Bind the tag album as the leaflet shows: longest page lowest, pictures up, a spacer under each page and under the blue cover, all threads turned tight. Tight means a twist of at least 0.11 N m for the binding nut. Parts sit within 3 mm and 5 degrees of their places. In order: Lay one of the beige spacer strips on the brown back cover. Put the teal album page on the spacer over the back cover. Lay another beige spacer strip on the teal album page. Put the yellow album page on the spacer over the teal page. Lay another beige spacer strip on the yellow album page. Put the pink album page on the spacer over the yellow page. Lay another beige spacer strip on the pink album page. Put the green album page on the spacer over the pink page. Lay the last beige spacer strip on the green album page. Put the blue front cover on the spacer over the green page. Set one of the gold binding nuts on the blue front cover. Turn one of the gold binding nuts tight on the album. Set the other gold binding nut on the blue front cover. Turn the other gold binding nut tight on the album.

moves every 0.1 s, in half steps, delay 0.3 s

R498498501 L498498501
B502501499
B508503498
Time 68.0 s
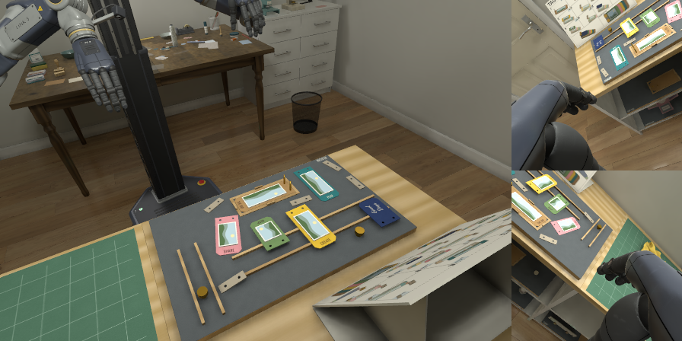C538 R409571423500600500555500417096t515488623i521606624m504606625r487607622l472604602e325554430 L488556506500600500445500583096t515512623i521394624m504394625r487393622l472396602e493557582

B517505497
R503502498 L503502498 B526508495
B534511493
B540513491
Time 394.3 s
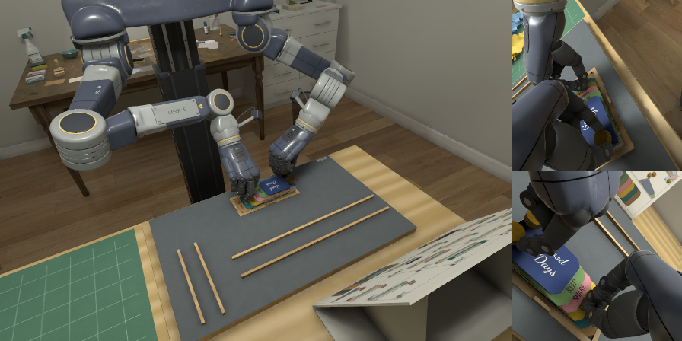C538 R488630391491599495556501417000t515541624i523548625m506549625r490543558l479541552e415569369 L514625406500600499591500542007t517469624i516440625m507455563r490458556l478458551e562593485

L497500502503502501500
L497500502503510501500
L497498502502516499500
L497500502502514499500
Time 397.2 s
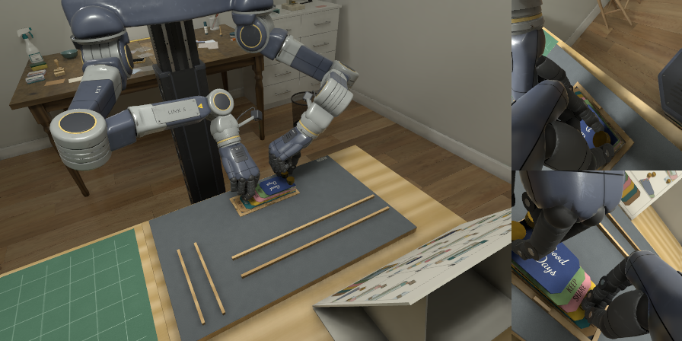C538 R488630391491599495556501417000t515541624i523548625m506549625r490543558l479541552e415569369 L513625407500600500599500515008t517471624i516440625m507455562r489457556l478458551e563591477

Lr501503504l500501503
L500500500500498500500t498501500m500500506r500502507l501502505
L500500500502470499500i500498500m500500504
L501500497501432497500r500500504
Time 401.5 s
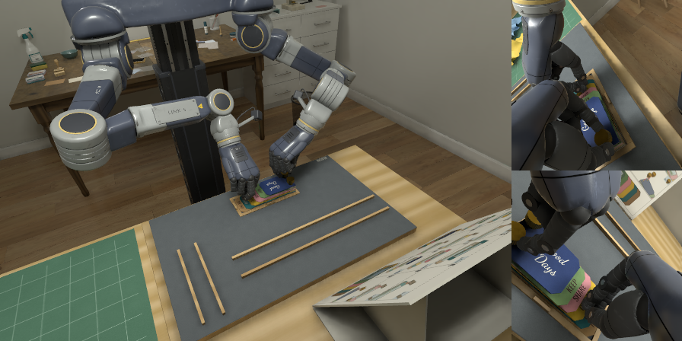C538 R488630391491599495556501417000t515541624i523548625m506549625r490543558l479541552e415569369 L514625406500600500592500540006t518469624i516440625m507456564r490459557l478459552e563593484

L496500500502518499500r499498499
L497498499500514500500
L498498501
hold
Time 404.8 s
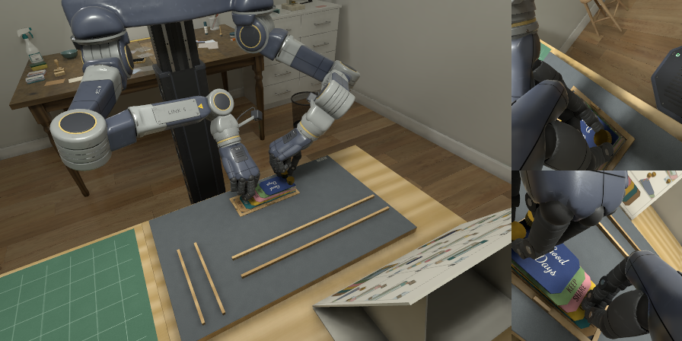C538 R488630391491599495556501417000t515541624i523548625m506549625r490543558l479541552e415569369 L514625406500600500600500503007t517469624i516440625m507455563r490457555l478458551e563590474

hold
hold
L496498500500510500500
L497498502500518500500
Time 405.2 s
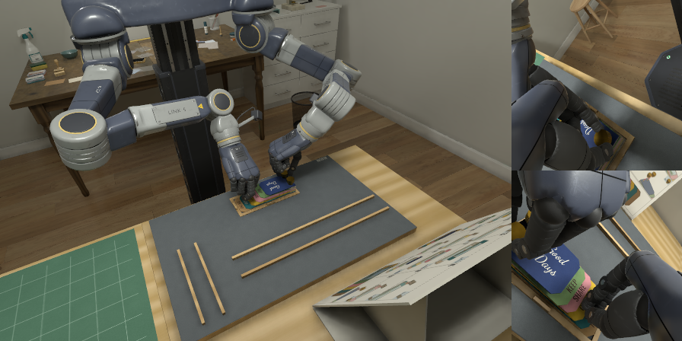C538 R488630391491599495556501417000t515541624i523548625m506549625r490543558l479541552e415569369 L514625406500600500600500497007t516469624i516440625m507455563r490457555l478458551e563588472

L496498500500514500500
L497498499
hold
hold
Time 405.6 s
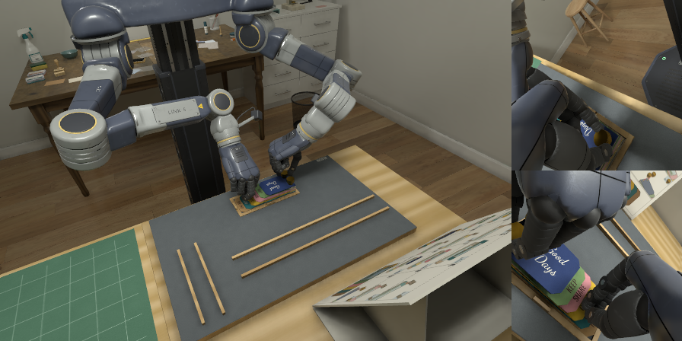C538 R488630391491599495556501417000t514541624i523548625m506549625r490543558l479541552e415569369 L514625406499600500600501491007t515469624i516440625m507455563r490457555l478458551e563588471

L497498502499512498500
L497498502499520498500
L497498499500516500500
hold
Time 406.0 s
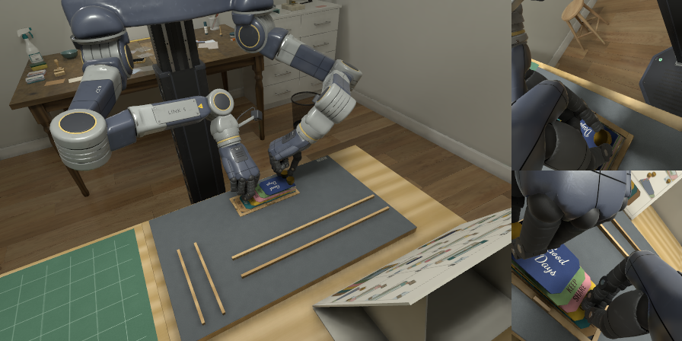C538 R488630391491599495556501417000t514541624i523548625m506549625r490543558l479541552e415569369 L514625406500600500599500488007t515469624i516440625m507455563r490457555l478458551e563588470

hold
L498498501500510500500
L497498502500518500500
L497496502502514499500
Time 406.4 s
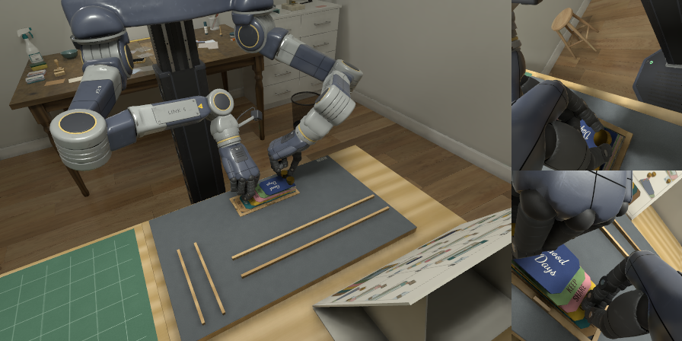C538 R488630391491599495556501417000t514541624i523548625m506549625r490543558l479541552e415569369 L514625406500600500598500480007t515469624i516440625m507455563r490457555l478458551e563587468

hold
L498498501500502500500
hold
hold
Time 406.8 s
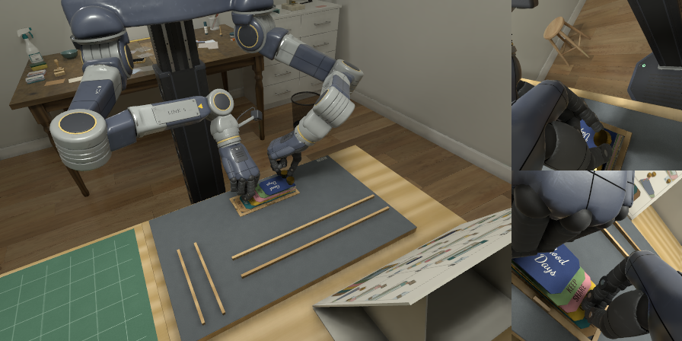C538 R488630391491599495556501417000t514541624i523547625m506549625r490543558l479541552e415569369 L514625406500600500596500472007t515469624i516440625m507455563r490457555l478458551e562586466

L498498501500512500500e502488487
L498498501500520500500
hold
L498498501500506500500
hold
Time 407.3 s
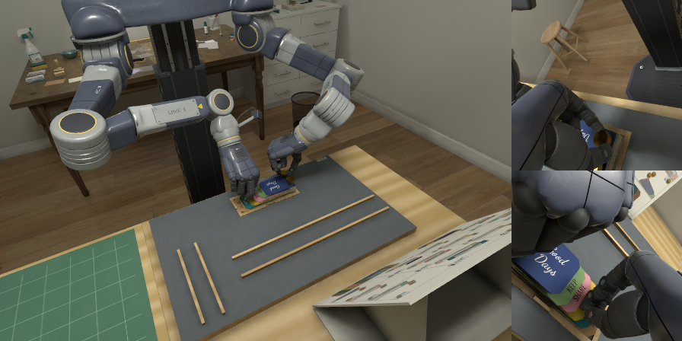C538 R488630391491599495556501417000t514541624i523548625m506549625r490543558l479541552e415569369 L514625406500600500594500467007t515469624i516440625m507455563r490457555l478458551e563585465

hold
Lt497477491i505524490
Lt499492498i502508498
Lt501501500i500499500
Lt501502500i500498500
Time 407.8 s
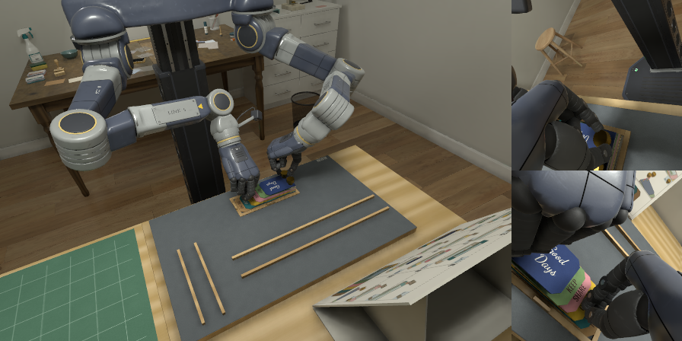C538 R488630391491599495556501417000t514541624i523548625m506549625r490543558l479541552e415569369 L514625407499600500593500463007t514469624i516440625m507455563r490457555l478458551e562584463

L497498499t500503500i500497500
Lt500503500i500496500
Lt500504500i500495500m500502503r500502504l500501504
Lm500501503l500501503
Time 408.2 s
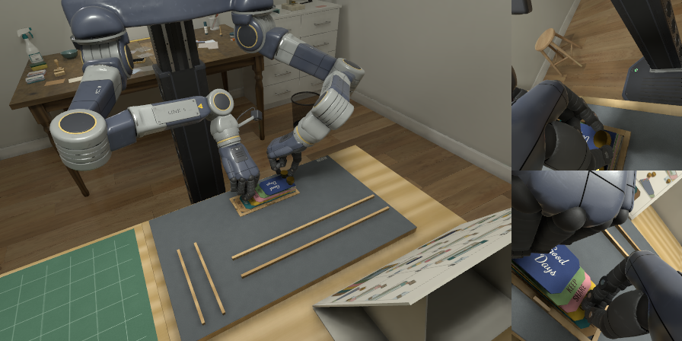C538 R488630391491599495556501417000t515541624i523548625m506549625r490543558l479541552e415569369 L514625407499600500593501463010t515471624i516438625m507455563r490457555l478458551e562584463

Lt500501500m500502508r500502507l501502506
Li500499500m500501507r500500504l501501503
L498500501500494500500m499500506r500500504l500500503
L498500501499466498500m499499503l500500502
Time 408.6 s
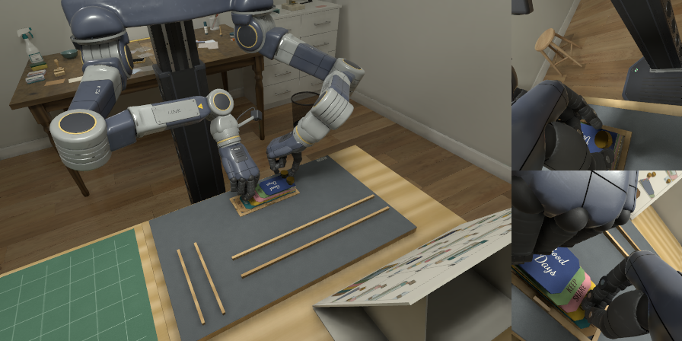C538 R488630391491599495556501417000t515541624i523548625m506549625r490543558l479541552e415569369 L514625407499600500593500462016t515475624i516433625m507456565r490459559l478459553e562584463

L498500501501436497500r500500502
L500500500500422500500m500500501r500500502l501500501e506524570
L500500500500420500500i499500500m500500501l501500501
L500500500500420500500r500501501
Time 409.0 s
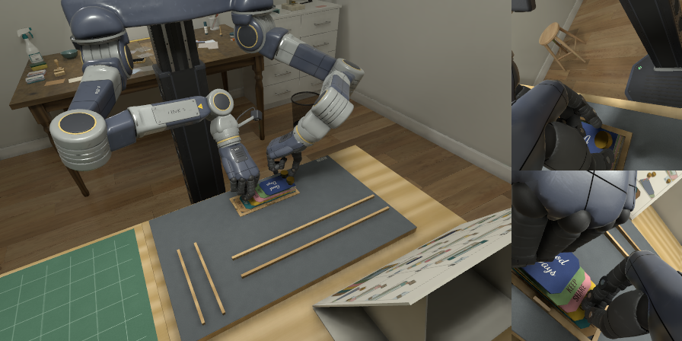C538 R488630391491599495556501417000t515541624i523548625m506549625r490543558l479541552e415569369 L513625406500600500594500467016t515475624i516432625m506457573r490459563l478460557e563586466

L499498498499420498500
L498500501499420498500
L498500501498426501500e486522552
L497498499498454501500
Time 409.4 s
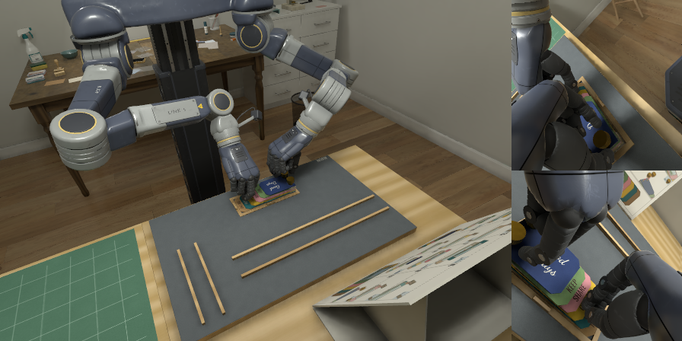C538 R488630391491599495556501417000t515541624i523548625m506549625r490543558l479541552e415569369 L514625406500600500595499532017t515475624i515431625m506457574r490459566l479461559e563591481

L499498498500484500500
hold
L498500501500500500500
hold
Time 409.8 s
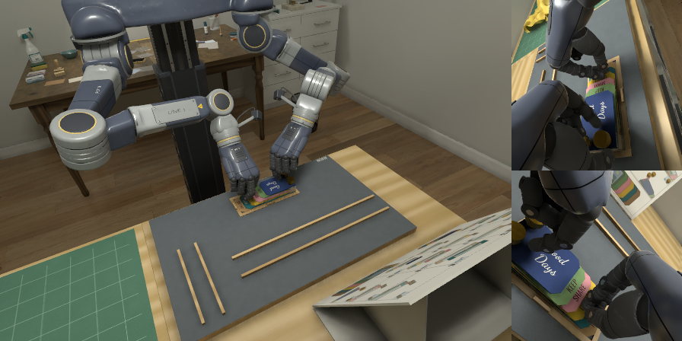C538 R488630391491599495556501417000t515541624i523548625m506549625r490543558l479541552e415569369 L514625406501600500568500574017t515475624i515431625m506457574r490460566l479461559e560596492

Lt500496500i500504500
Lt500495500i500505500
L501502502i500505500
L501502502501500502500t500496500i501505500
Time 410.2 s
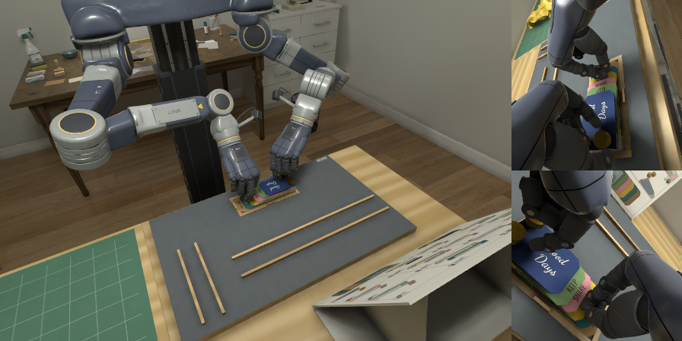C538 R488630391491599495556501417000t515541624i523548625m506549625r490543558l479541552e415569369 L514625406501600500567500575017t515475624i515431625m506457574r490460566l479461559e560596492

Lt500496500i501505500
L498500501500500500500t500496500i500501500
Lt501490497i501511496m500500499r500500499
L498500501500510500500t502479492i503523491m500500497r500500497l500500498
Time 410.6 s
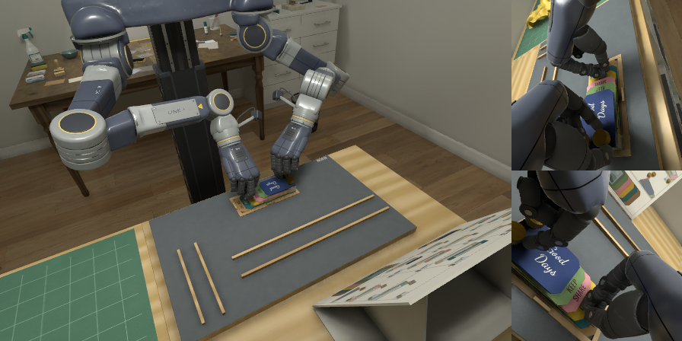C538 R488630391491599495556501417000t515541624i523548625m506549625r490543558l479541552e415569369 L514625406500600500567500574009t515470624i515436626m506457574r490460566l479461559e560596492

L497500499500520500500t504470486i506531485
L497498499500532500500m500500497r500500497l501500497
L500498500500542500500t501476491i504523490m500500497r500500497
L500498500500546500500t499485496i503515495m500500497l501499498
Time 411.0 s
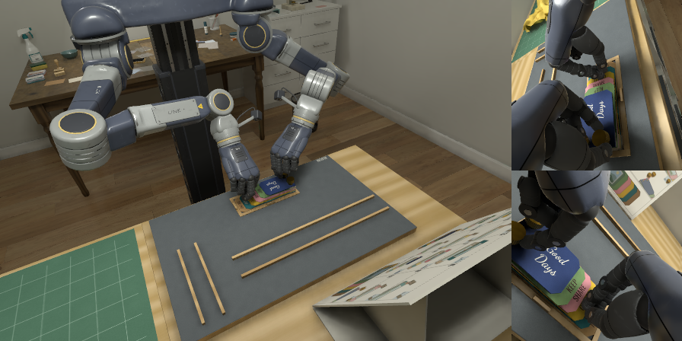C538 R488630391491599495556501417000t514541624i523548625m506549625r490543558l479541552e415569369 L514625406500600500571500571006t515468624i515439625m506457572r490460564l479460558e560596492

L497498499500542500500t497487496i502514495m500500497r500500497l500500498
L497498499500526500500t497484495i503517494m500500497l500500498
Lt497480492i504520492m500500497r500499497l500500498e506490490
Lt497476491i504522491m500500497l500499498
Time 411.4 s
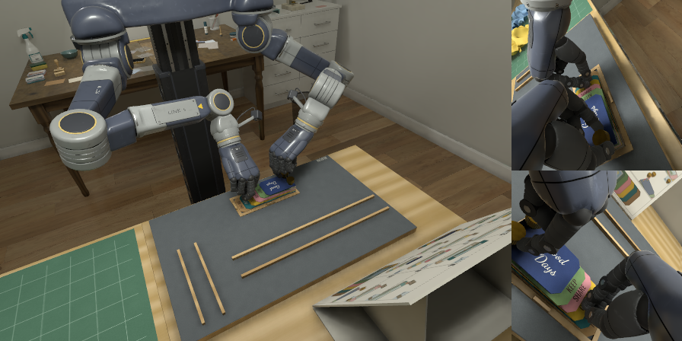C538 R488630391491599495556501417000t514541624i523548625m506549625r490543558l479541552e415569369 L514625406500600500589500546006t519468624i516439625m506456569r490460561l479460555e562594486

Lt497474489i504525489m500500497r500499498l500499498
L501498497500502500500t498470486i505529486m500499498r500499498
L501498497500510500500i505528486l500499499
L501498497499514498500t498470487m500499499r500499499
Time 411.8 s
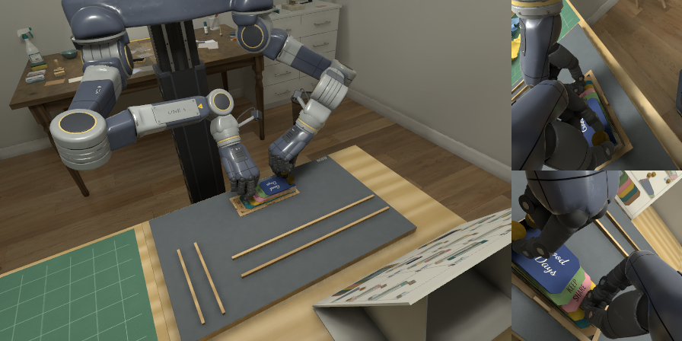C538 R488630391491599495556501417000t514541624i523548625m506549625r490543558l479541552e415569369 L513625407500600500592500539005t519468624i516440625m506456565r490459558l478459552e563592484

L501498497499510498500r500498499
hold
hold
L501498497500510500500
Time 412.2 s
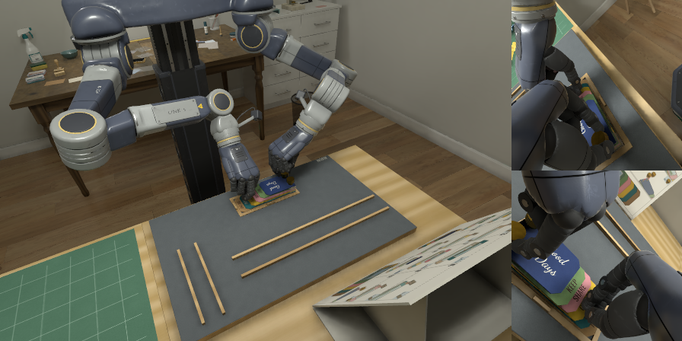C538 R488630391491599495556501417000t514541624i523548625m506549625r490543558l479541552e415569369 L513625407500600500595500532005t519467624i516440625m506455563r490458556l478458551e563591482

L499498498500518500500t496471487i505529486
hold
hold
L500498493499500498500t497471487i504525487
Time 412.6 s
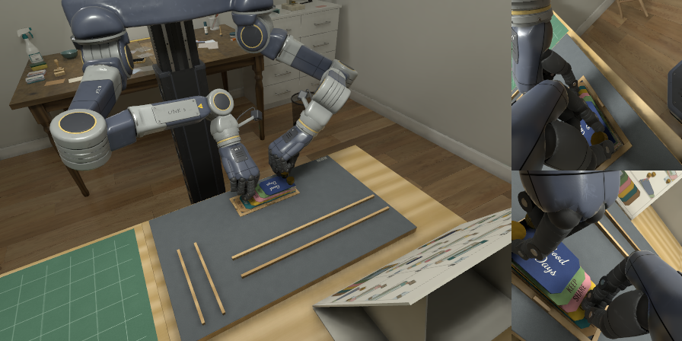C538 R488630391491599495556501417000t514541624i523548625m506549625r490543558l479541552e415569369 L513625407500600501597500526003t519466624i517442624m506455563r490457556l478458551e563591481

hold
L499500498500500500500
hold
Lt497472487i504523489
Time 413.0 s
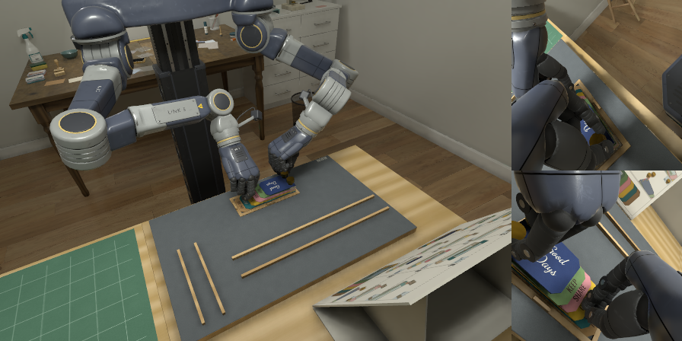C538 R488630391491599495556501417000t514541624i523548625m506549625r490543558l479541552e415569369 L513625408500600501598500522002t518466624i517443624m506455563r490457556l478458551e563591480

Lt500478490i504520490
hold
Lt499479490
Lt498490496i502508496m500501503r500502502l500500501
Lt496508501i499491502m500501504r500501504l501502506
Lt495518502i497481503m500500507r500501506l501502507
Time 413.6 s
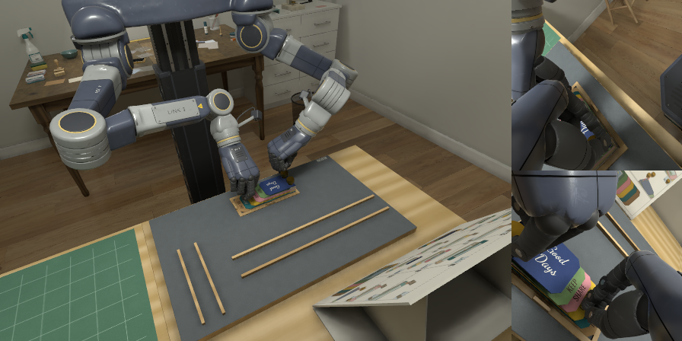C538 R488630391491599495556501417000t514541624i523548625m506549625r490543558l479541552e415569369 L513625409499600502598500521000t520458622i517450622m506455563r490457556l478458551e563591480

Lt495518502i497480503m500500505r500501505
Lt492518502l500501503
Li499496501m500500502r500500502
Lt499501500m500500502r500500502
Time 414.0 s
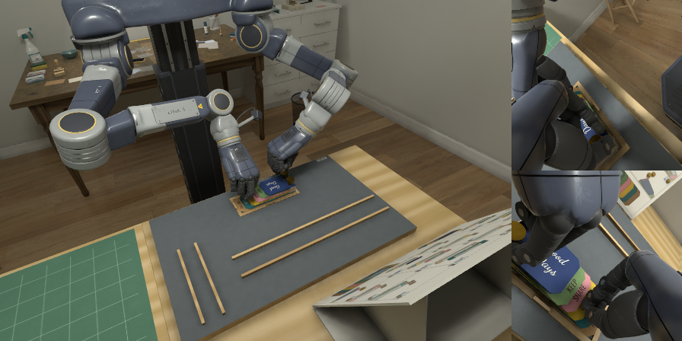C538 R488630391491599495556501417000t514541624i523548625m506549625r490543558l479541552e415569369 L513625408500600501598500521007t520468623i516436625m506456569r490458561l479460557e563591480

L500500500499488498500t501497500i500501500m500500502
L503500494497458499500m500500502r500500502
L506498490497430499500m500500502
L506498494497420499500r500501501e488520555
